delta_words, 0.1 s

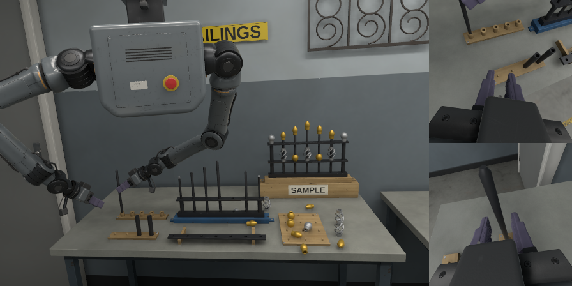R -481 550 1463, -86 50 10, 12 0 99, 36. L -515 530 1243, 43 70 57, 80 0 -60, 22. Base. Camera 1468, -1 24 97, 100 6 0

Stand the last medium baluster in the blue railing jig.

R left 10 down 10 away 2 tipaway 0 L right 0 B500500500
